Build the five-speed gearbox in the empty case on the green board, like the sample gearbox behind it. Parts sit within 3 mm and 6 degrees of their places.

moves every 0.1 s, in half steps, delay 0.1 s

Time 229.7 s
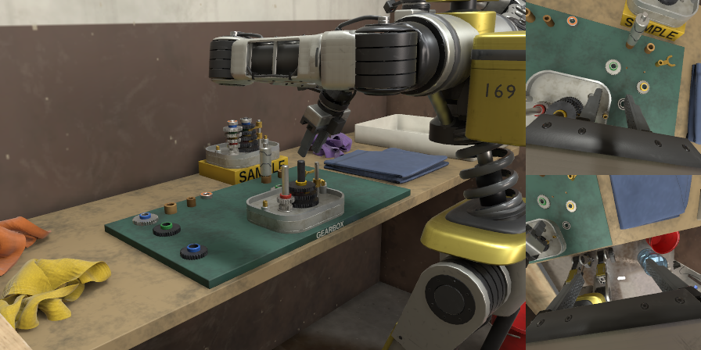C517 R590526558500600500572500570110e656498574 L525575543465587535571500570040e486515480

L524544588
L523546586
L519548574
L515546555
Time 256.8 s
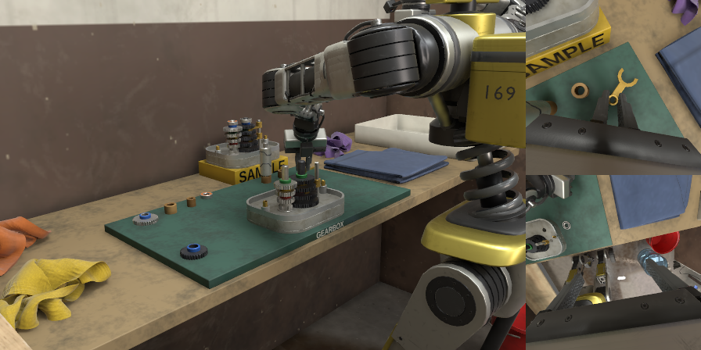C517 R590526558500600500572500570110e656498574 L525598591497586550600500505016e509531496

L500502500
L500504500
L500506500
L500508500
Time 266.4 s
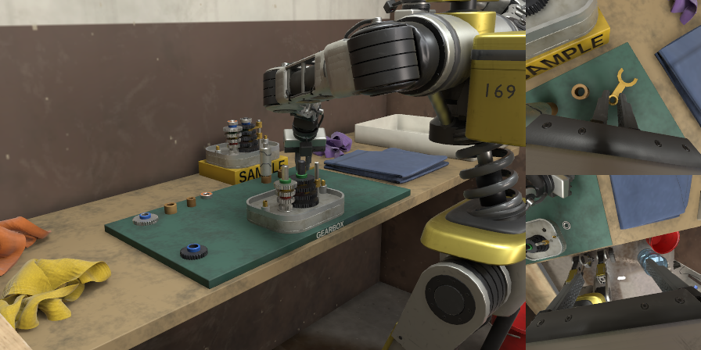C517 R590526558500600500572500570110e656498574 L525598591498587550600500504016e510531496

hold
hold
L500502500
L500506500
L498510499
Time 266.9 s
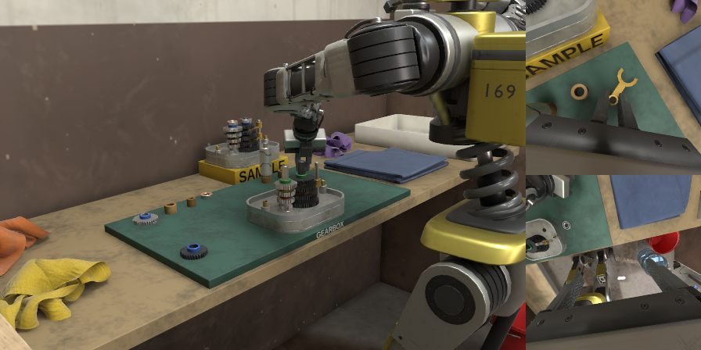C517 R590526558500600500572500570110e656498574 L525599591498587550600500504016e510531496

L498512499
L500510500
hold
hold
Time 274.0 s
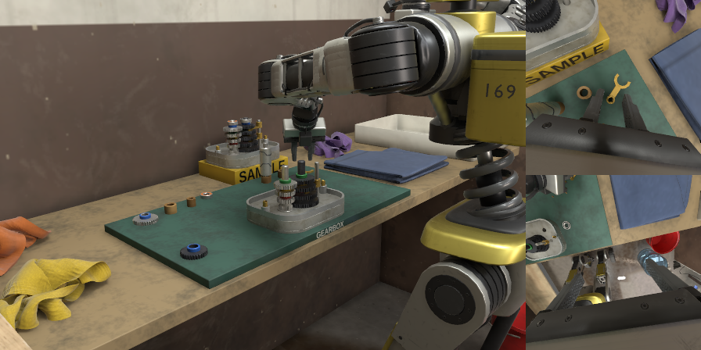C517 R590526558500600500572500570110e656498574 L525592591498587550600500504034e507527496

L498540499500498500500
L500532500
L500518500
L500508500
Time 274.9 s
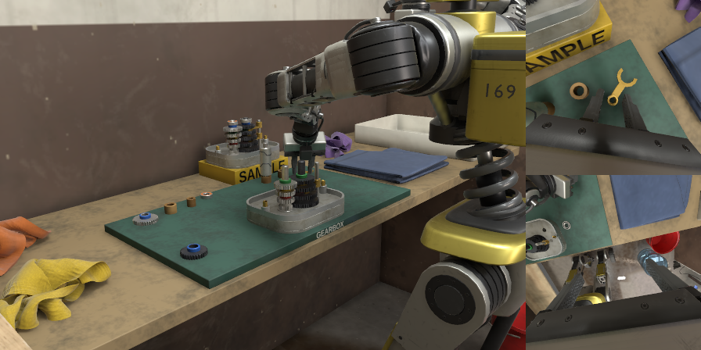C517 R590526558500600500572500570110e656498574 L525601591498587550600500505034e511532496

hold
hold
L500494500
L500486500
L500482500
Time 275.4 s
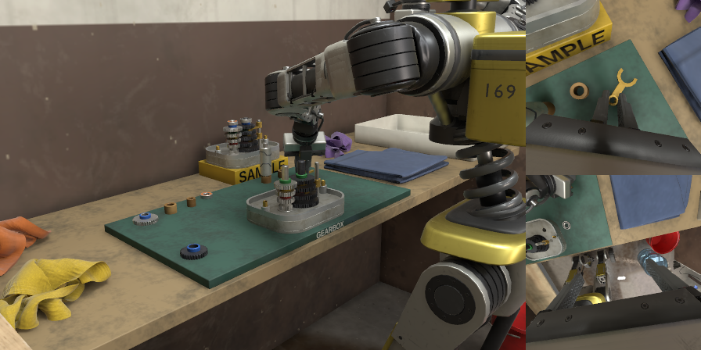C517 R590526558500600500572500570110e656498574 L525600591498587550600500505016e510532496

L498488499
hold
L500500500
L502502501
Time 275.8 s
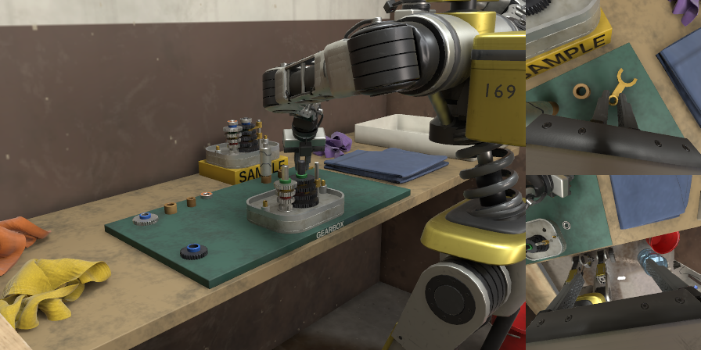C517 R590526558500600500572500570110e656498574 L524598591498587550600500505016e509531496

hold
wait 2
L500502500
L498504499
L498508499
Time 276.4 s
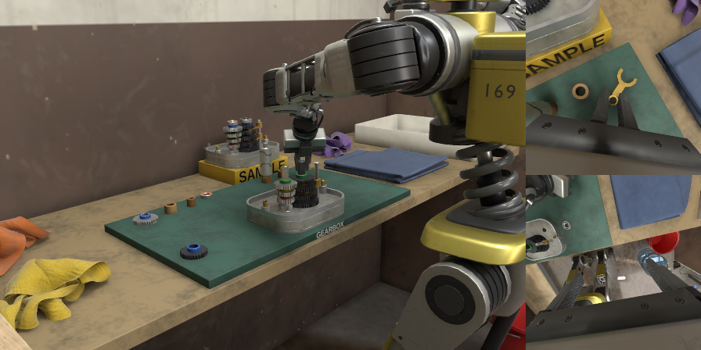C517 R590526558500600500572500570110e656498574 L525598591498587550600500505016e510531496

L498508499
L500508500
L500508500
hold
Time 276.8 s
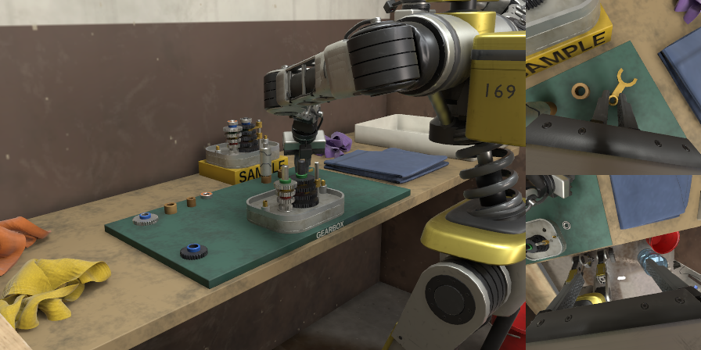C517 R590526558500600500572500570110e656498574 L524600591498587550600500505016e510532496

L500502500
hold
hold
L500500500500500500518
hold
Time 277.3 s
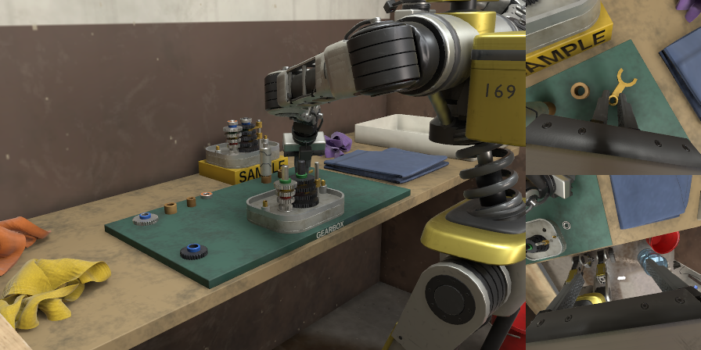C517 R590526558500600500572500570110e656498574 L524601591498587550600500505016e510532496

hold
hold
L500498500
L500484500
L500468500
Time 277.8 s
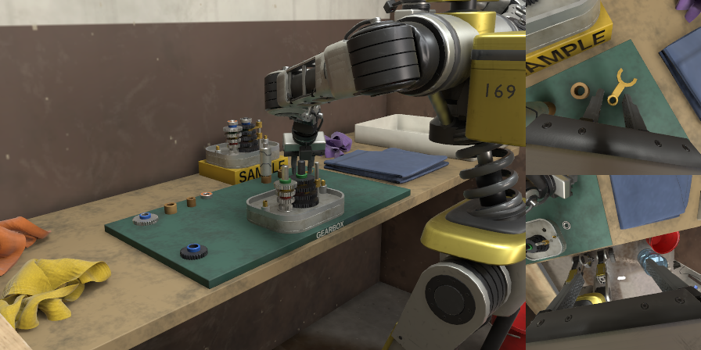C517 R590526558500600500572500570110e656498574 L524600591498587550600500505034e510532496

L500458500
L502458501
L502468501
L500484500
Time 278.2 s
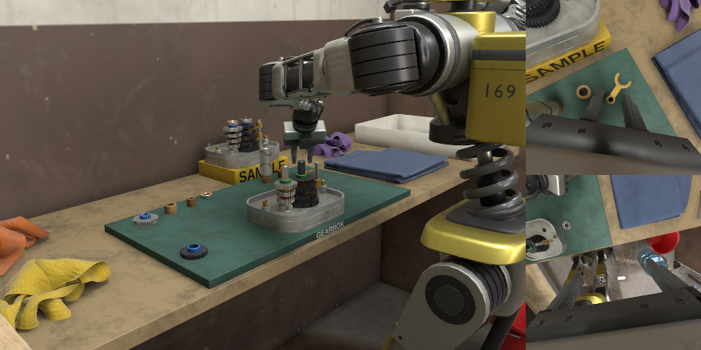C517 R590526558500600500572500570110e656498574 L525592591498587550600500505034e508528496

hold
hold
hold
L500516500
L498530499
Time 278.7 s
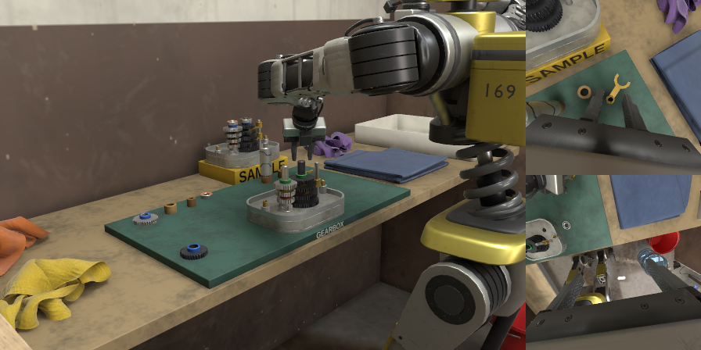C517 R590526558500600500572500570110e656498574 L525591591498587550600500505034e507527496

L500540500
L498540499501498503500
L501534498
L500520500500500500500
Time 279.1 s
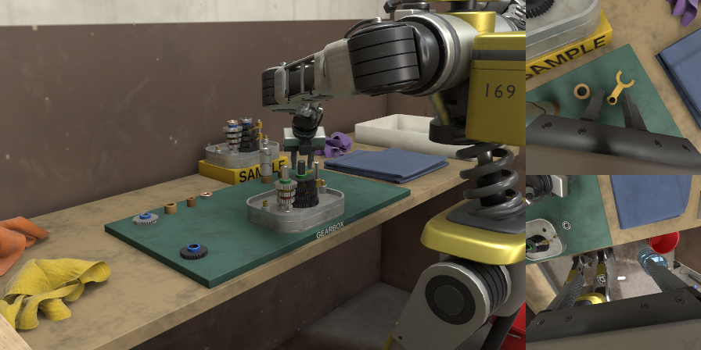C517 R590526558500600500572500570110e656498574 L524598591497587550600500506034e509531496

hold
hold
hold
L500500500500500500466
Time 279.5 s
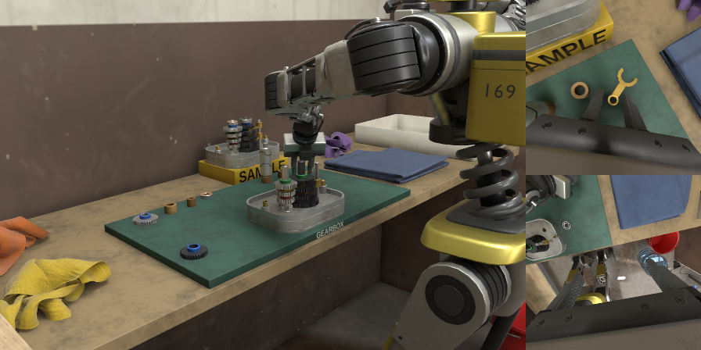C517 R590526558500600500572500570110e656498574 L524601591497587550600500506034e510532496

hold
hold
hold
L500496500
L500486500
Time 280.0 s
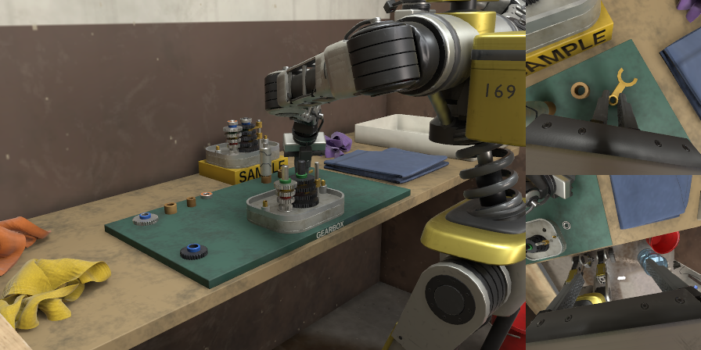C517 R590526558500600500572500570110e656498574 L524601591497587550600500506016e510532496

L500482500
L498488499
L500496500
L499500502
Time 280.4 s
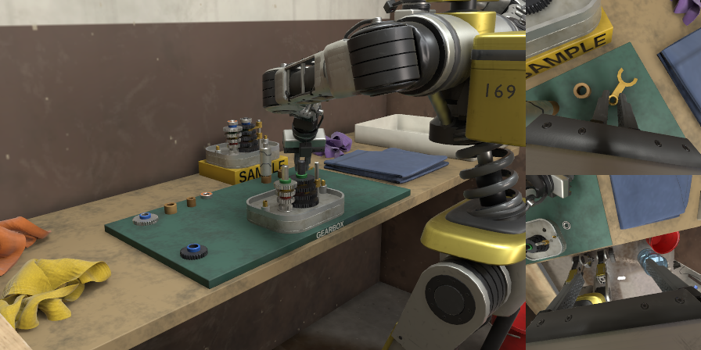C517 R590526558500600500572500570110e656498574 L524598591497587550600500506016e509531496

hold
hold
hold
L501502498
L501504498
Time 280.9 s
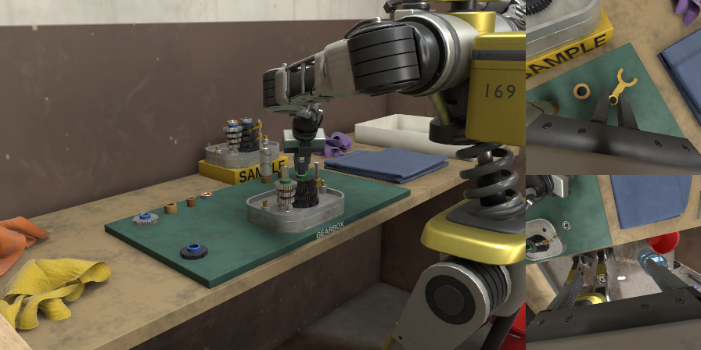C517 R590526558500600500572500570110e656498574 L524598591497587550600500506016e509531496

L500506500
L500508500
L500510500
L500508500
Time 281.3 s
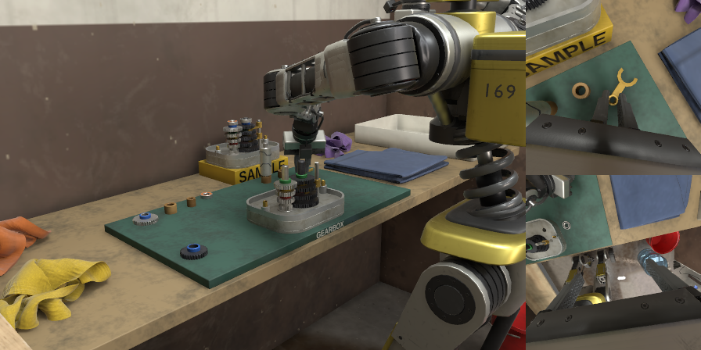C517 R590526558500600500572500570110e656498574 L524600591497587550600500506016e510532496

L500508500
hold
hold
hold
L501484498
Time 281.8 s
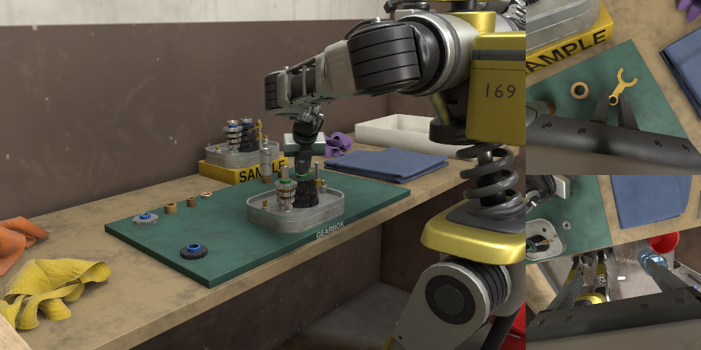C517 R590526558500600500572500570110e656498574 L524601591497587550600500506016e510532496

L503468493500496500500
L512462481500486500500
L524470466500474500500
L526482461500466500500
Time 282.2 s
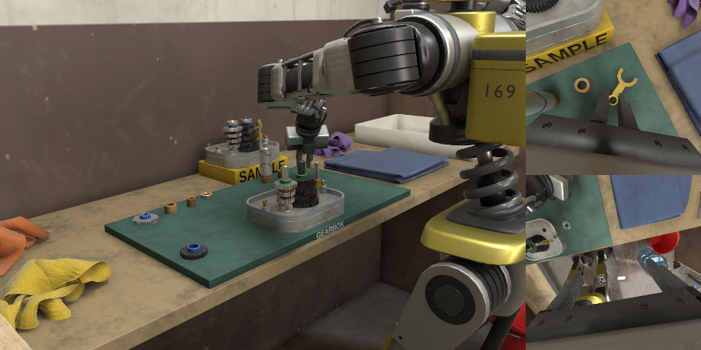C517 R590526558500600500572500570110e656498574 L526595588494587550599500513016e507529495

L523490462500462500500e497478503
L520496465500460500500
L520498469501462498500
L518500470501462498500
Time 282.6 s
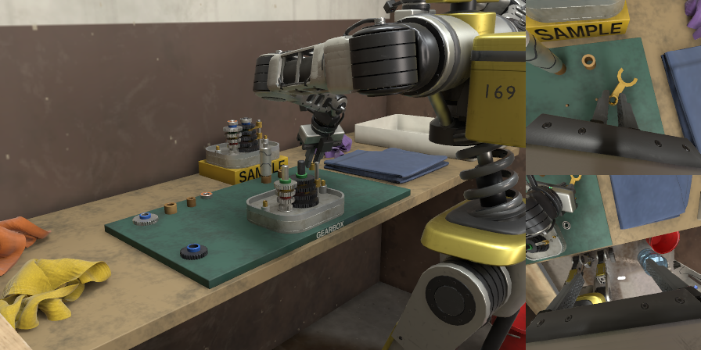C517 R590526558500600500572500570110e656498574 L531593580480586546592500539016e506524495

L518502470500460500500
L518502470500460500500
L520502469498462499500
L519504467498462499500
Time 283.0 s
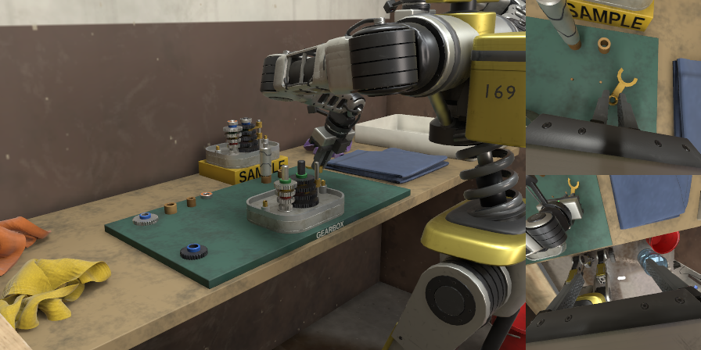C517 R590526558500600500572500570110e656498574 L534593574468586539577500563016e509525497

L522506465500462500500
L523510462500462500500
L526514461500464500500
L522526465500474500500
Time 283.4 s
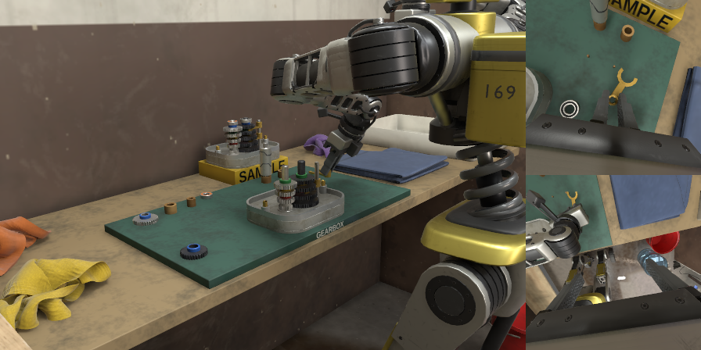C517 R590526558500600500572500570110e656498574 L539595566459587529557500582016e514527499

L516534474500484500500
L508528486500492500500
L504516495
hold
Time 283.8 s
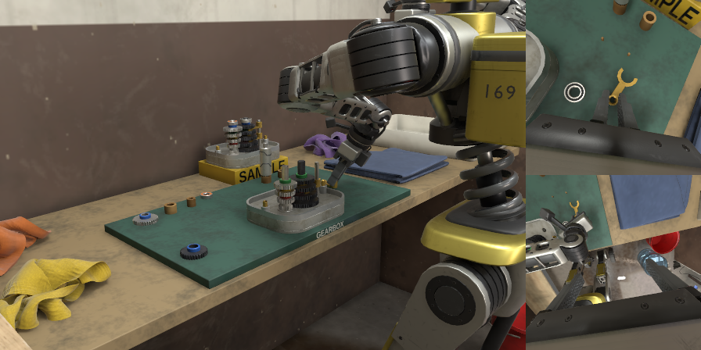C517 R590526558500600500572500570110e656498574 L542601561456586524548500588016e517531499

hold
L500502500500500500518
hold
hold
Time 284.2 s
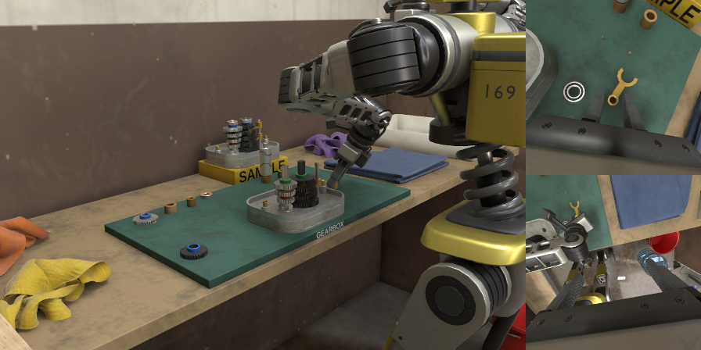C517 R590526558500600500572500570110e656498574 L542601561456586524548500588034e518531499

hold
L500500500500502500500
L502500501500512500500
L501500503500522500500
L499498502500530500500
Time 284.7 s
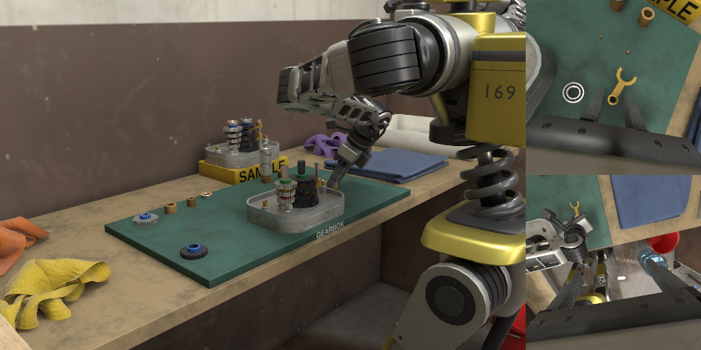C517 R590526558500600500572500570110e656498574 L542601561457586527553500585034e517531499

L499498502500534500500
L502500501500534500500
L502502501500534500500
L501500503500534500500
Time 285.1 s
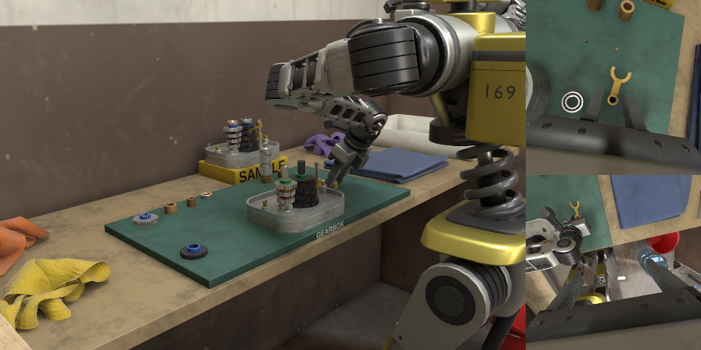C517 R590526558500600500572500570110e656498574 L543601562465586536571500570034e511529497

L501498503500534500500
L502500501500534500500
L502500501500534500500e479484492
L500500500500532500500
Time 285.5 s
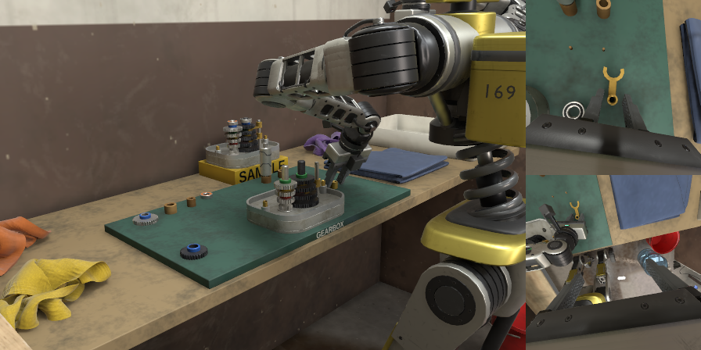C517 R590526558500600500572500570110e656498574 L543601562475586544587500550034e506527495

L502500501500530500500
L502500501500526500500
L500500500500520500500
L500500500
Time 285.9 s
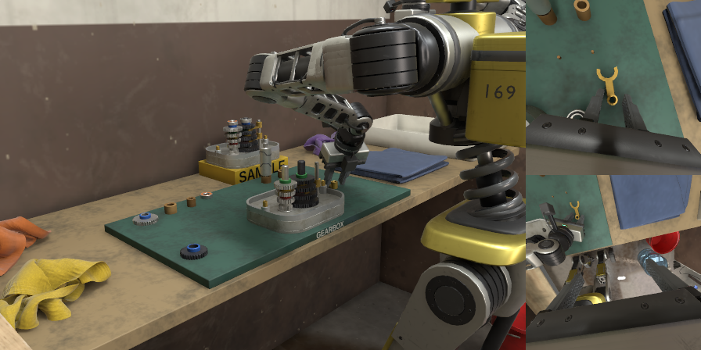C517 R590526558500600500572500570110e656498574 L543601562484586548595500531034e502525493

hold
hold
L500500500500500500466
hold
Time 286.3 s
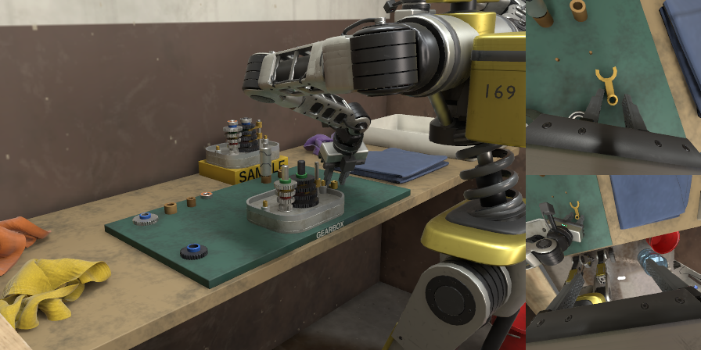C517 R590526558500600500572500570110e656498574 L543601562485586548596500529034e501524492

hold
hold
L500492500
L500474500
L498454499498492499500
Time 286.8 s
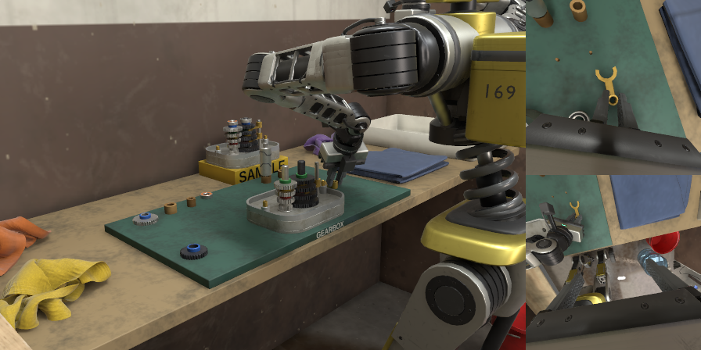C517 R590526558500600500572500570110e656498574 L543600562486586548596500528016e501524492

L496438494498482499500
L495436492500472500500
L493442489500466500500
L495452485500464500500
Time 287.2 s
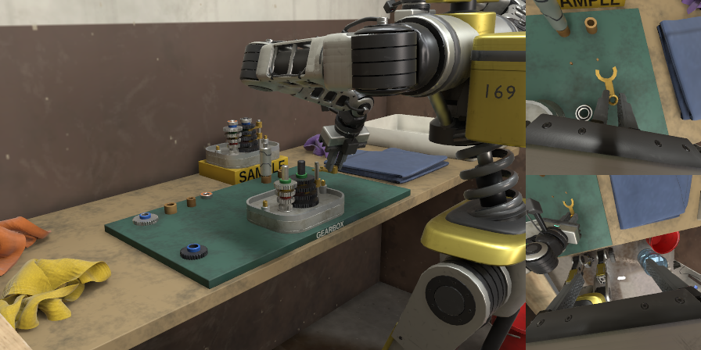C517 R590526558500600500572500570110e656498574 L542589561480587546592500539016e500518493

L493458485500462500500e512478509
L492464482500462500500e512480509
L490468481500462500500e512482507
L491472479500462500500
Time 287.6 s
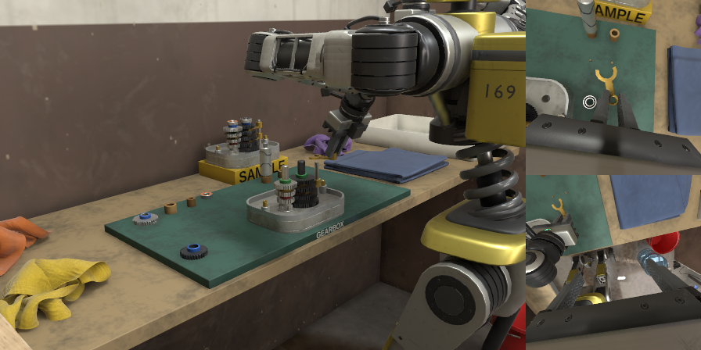C517 R590526558500600500572500570110e656498574 L541579558469587539578500563016e502514494

L491474479499462502500
L490476477499464502500
L488478476500464500500
L488480474500462500500
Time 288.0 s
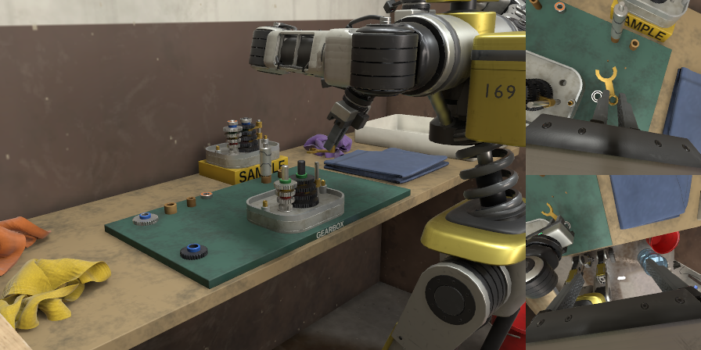C517 R590526558500600500572500570110e656498574 L539574553459587529558500582016e504511496

L489484472500462500500
L489486472500464500500
L488486470500464500500e502490501
L488488470500462500500e506478502
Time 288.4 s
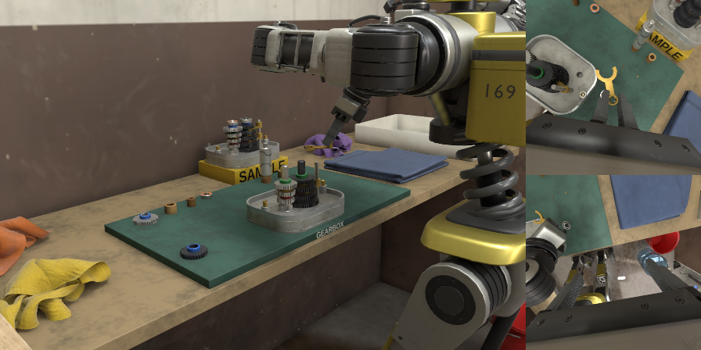C517 R590526558500600500572500570110e656498574 L537570548454587519536500593016e505511496

L489488468500462500500e503470499
L487490467498462499500e503470499
L486490465498464499500e498470495
L484490462500464500500e495466492
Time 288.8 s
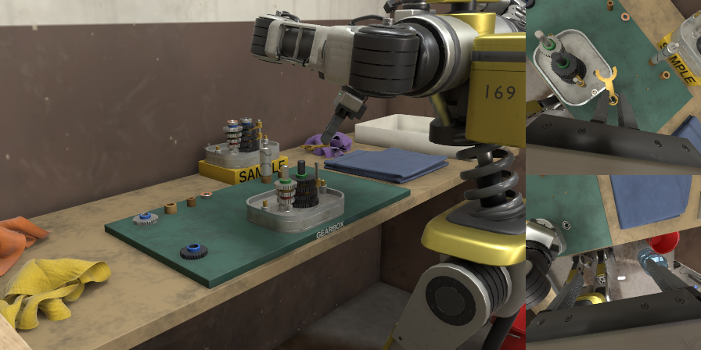C517 R590526558500600500572500570110e656498574 L534568541450587505510499600016e505506496

L485490460500462500500e497468492
L483490455500462500500e490462486
L479492447498464499500e488454481
L479498447498470499500e484462479
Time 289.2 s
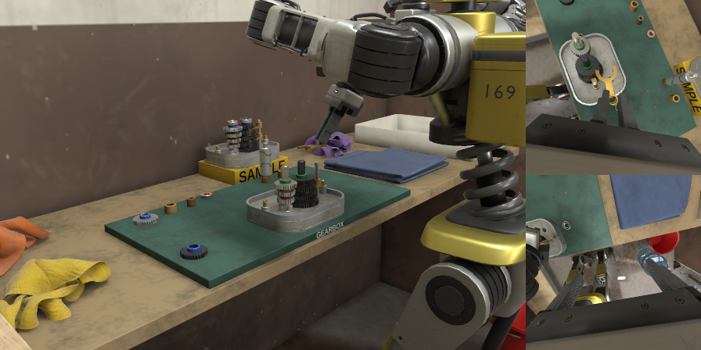C517 R590526558500600500572500570110e656498574 L531566532451587490479500598016e504498493

L482508452500480500500e481484482
L488514465500490500500
L495512485
L499506497
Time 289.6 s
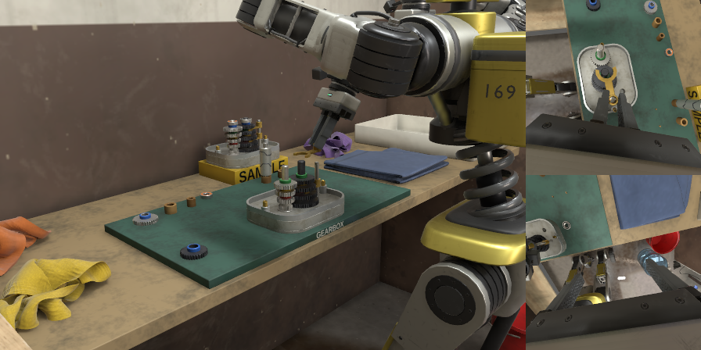C517 R590526558500600500572500570110e656498574 L527567522454587482464500593016e500493489

hold
hold
L500510500
L500520500
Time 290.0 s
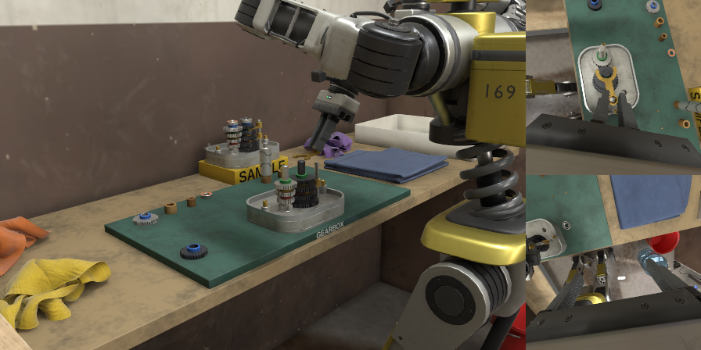C517 R590526558500600500572500570110e656498574 L527568522454587482463500593016e500494489

L500524500
L500524500500498500500
L500524500
L501522503
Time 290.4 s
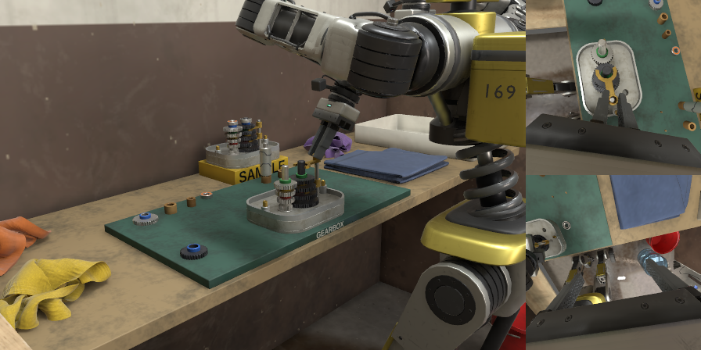C517 R590526558500600500572500570110e656498574 L527573522454587481463500593016e500497490

L501520503
L500518500
L499516497
L498514499
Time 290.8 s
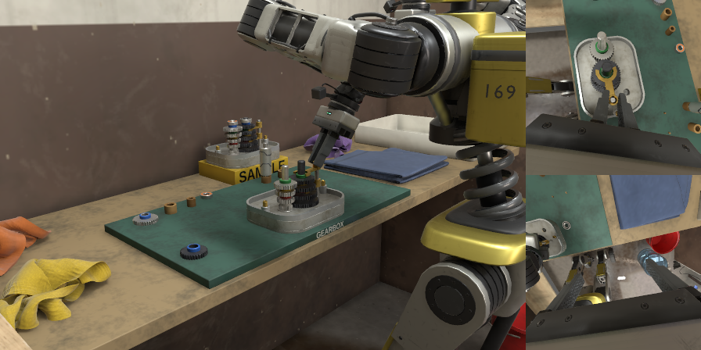C517 R590526558500600500572500570110e656498574 L527577522454587481462500593016e500499491

L500508500
hold
hold
L500502500500500500510
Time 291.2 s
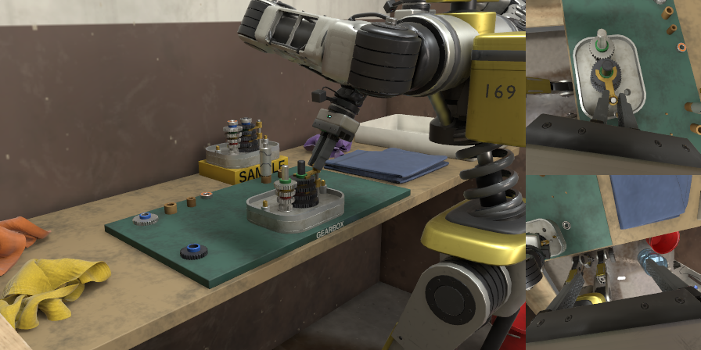C517 R590526558500600500572500570110e656498574 L526578522454587481463500593016e500500492

hold
hold
hold
L500496500
L500480500
